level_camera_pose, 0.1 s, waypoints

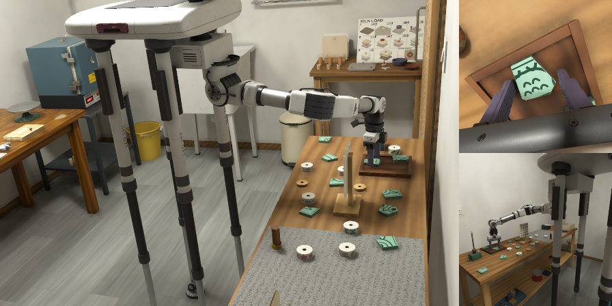R 470 846 1739, 0 100 -1, 55 1 84, 62. Base. Camera 877, -4 40 92, 99 10 0
R618712685500600499555501584062 B500500500

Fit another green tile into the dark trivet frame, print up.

R618711685499600499556501583058
